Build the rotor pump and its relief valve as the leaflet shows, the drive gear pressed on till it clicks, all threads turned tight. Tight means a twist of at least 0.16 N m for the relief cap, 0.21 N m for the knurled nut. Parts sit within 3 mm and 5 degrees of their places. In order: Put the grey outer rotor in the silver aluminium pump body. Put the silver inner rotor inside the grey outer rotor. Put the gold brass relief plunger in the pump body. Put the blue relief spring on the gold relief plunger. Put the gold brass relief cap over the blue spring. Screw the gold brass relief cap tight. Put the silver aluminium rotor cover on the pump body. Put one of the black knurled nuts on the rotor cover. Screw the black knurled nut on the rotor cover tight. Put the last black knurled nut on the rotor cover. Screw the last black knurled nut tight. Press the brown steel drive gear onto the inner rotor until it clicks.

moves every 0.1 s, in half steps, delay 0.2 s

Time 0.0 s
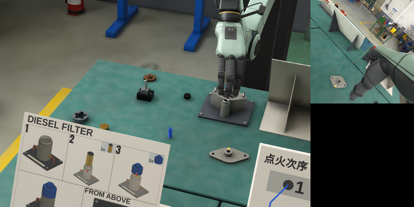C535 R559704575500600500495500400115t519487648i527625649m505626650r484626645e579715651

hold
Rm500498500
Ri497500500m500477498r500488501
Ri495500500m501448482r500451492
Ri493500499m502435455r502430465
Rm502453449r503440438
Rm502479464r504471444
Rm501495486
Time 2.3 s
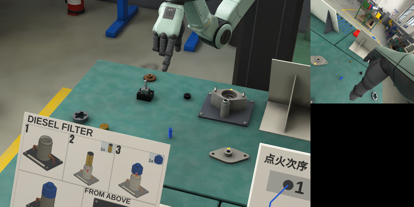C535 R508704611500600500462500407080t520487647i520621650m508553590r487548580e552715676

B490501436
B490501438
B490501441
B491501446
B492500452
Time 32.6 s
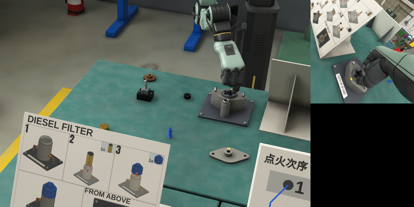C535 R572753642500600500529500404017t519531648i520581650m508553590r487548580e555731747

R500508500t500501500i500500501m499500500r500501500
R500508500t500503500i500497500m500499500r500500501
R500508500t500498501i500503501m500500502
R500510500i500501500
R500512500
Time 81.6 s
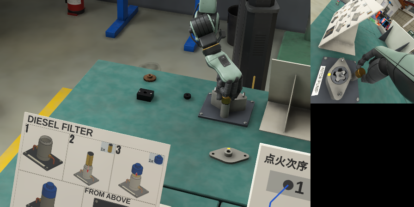C535 R566753626500600500567500426002t502540649i536569650m508554584r487551575e553730723

Rt514508498i492492496
Rt515509497i492491496
Rt515511496i492490495
Rt514512496i493489496
Rt512514496i494488496
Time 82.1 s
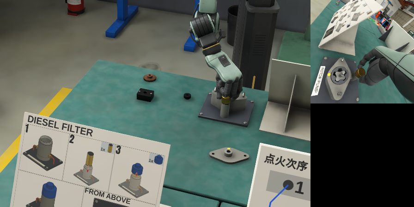C535 R566754626500600500567500426012t512534649i528576650m508554584r487551575e553730723

hold
Rt502498500i498502500
Rt501495500i500505500
Rt498496500i502504500
Rt492499500i509501500
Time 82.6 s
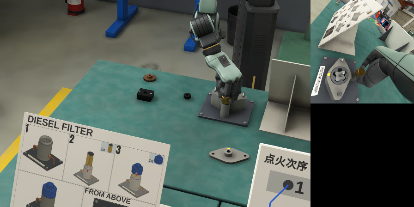C535 R566754626500600500567500426016t519531649i520579650m508554584r487551575e553730723

Rt485504500i515496500
Rt483509500i517492500
Rt488510499i511491499
Rt497511500i502490499
R500500500t507512499i495488497
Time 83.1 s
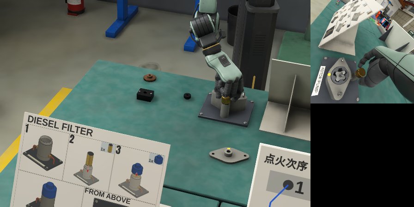C535 R566754626500600500567500426012t503534649i538576650m508554584r487551575e553730723

Rt511513499i492486497
Rt512508499i494491497
Rt512507499i494492497
Rt513508499i493492497
Rt514509498i493492496
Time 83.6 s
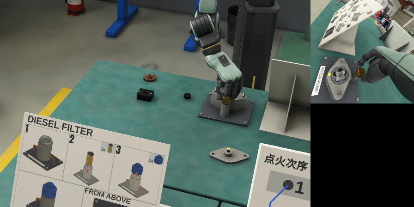C535 R566753626500600500567500426003t503540649i537569650m508554584r487551575e553730723

Rt514510497i492492496
Rt514511497i492491496
Rt514512496i493490496
Rt512513496i494488496
Rt511514496
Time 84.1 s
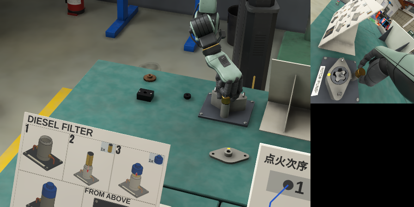C535 R566754626500600500567500426012t512534649i527576650m508554584r487551575e553730723

Rt504499500i497502500
Rt502496500i499504500
Rt500496500i500505500
Rt495498500i505502500
Rt487502500i512498500
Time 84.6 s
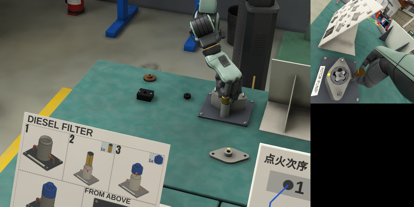C535 R566754626500600500567500426019t520529649i521581650m508554584r487551575e553730723

Rt482507500i517493500
Rt484509499i515491499
R500500500t493510499i506491499
Rt504512499i497489498
Rt510514499i492487497
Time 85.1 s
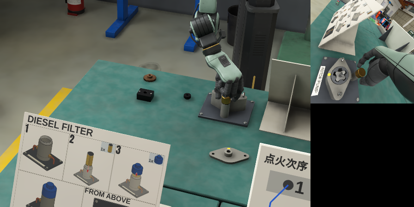C535 R566754626500600500567500426010t500535649i540574650m508554584r487551575e553730723

Rt513509500
hold
Rt513508499i494492497
Rt513508498i493492496
Rt514508498i492492496
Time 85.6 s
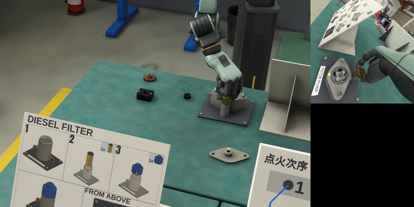C535 R566753626500600500567500426004t504539649i537570650m508554584r487551575e553730723

Rt515510497i492491496
Rt514511497i492490496
Rt514513496i493489496
Rt512514496i495488496
Rt505500500i496501500
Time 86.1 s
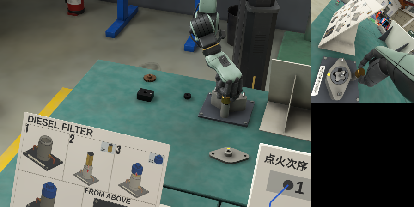C535 R566754626500600500567500426013t513533649i526576650m508554584r487551575e553730723

Rt502497500i498503500
Rt501496500i500505500
Rt498497499i503503499
Rt491500500i510500500
Rt484505500i516495500
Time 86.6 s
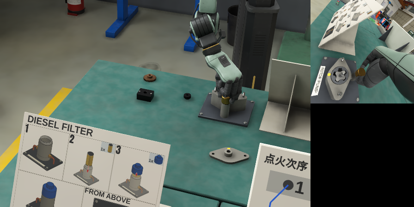C535 R566754626500600500567500426019t519529649i521581650m508554584r487551575e553730723

Rt482509500i516491500
Rt489510499i510491499
Rt500511499i501490499
Rt509513499i494487497
Rt511513499i492486497
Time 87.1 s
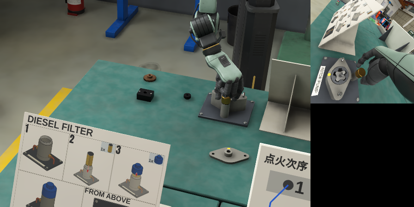C535 R566754626500600500567500426007t500537648i540573650m508554584r487551575e553730723

Rt512508500i494491497
Ri493492497
Rt513508499
Rt514508498i492492496
Rt515509497i492492496
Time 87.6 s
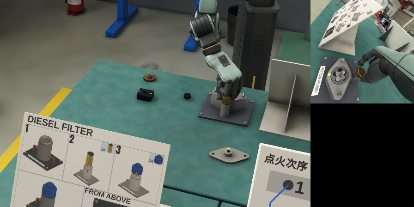C535 R566753626500600500567500426005t505538649i535571650m508554584r487551575e553730723

Rt515511496i492491495
Rt514512496i493489496
Rt512514496i494488496
Rt510514496
Rt503499500i497502500
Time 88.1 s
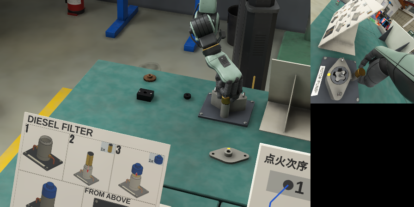C535 R566754626500600500567500426014t517532649i524577650m508554584r487551575e553730723

Rt501496500i499505500
Rt499496500i501505500
Rt494498500i507502500
Rt486503500i514497500
Rt482508500i517492500
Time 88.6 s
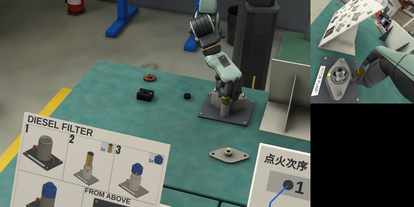C535 R566754626500600500567500426020t518529649i523582650m508554584r487551575e553730723

Rt486510499i513490499
R500500500t495510499i504490499
Rt506512499i496488498
Rt511513499i492487497
Rt512509500i493491497
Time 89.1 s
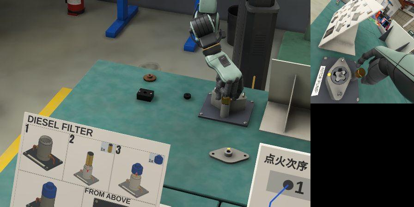C535 R566754626500600500567500426004t500539648i540571649m508554584r487551575e553730723

Rt512508500
Rt513508499i494492496
Rt513508498i493492496
Rt514509497i492492496
Rt515510497i492491496
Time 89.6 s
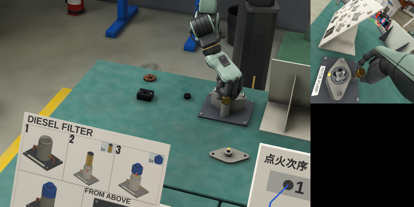C535 R566754626500600500567500426006t505538649i535571650m508554584r487551575e553730723

Rt514512496i492490496
Rt513513496i494488496
Rt511514496i496487496
Rt504500500i497501500
Rt501497500i498504500
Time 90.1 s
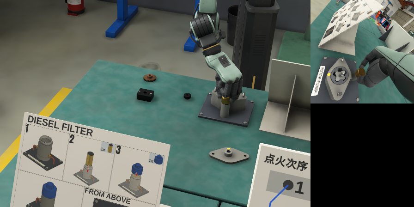C535 R566754625500600500567500426014t518532649i522577650m508554584r487551575e553730723

Rt500496500i499505500
Rt496497500i504503500
Rt489501500i511499500
Rt483506500i516494500
Rt484510499i516491499
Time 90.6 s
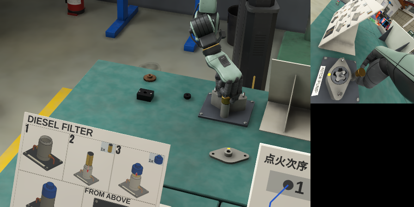C535 R566754626500600500567500426020t515528649i526582650m508554584r487551575e553730723

Rt491510499i508491499
Rt502511499i500489498
Rt509513499i493487497
Rt511513499i492487497
Rt512508500i494492498
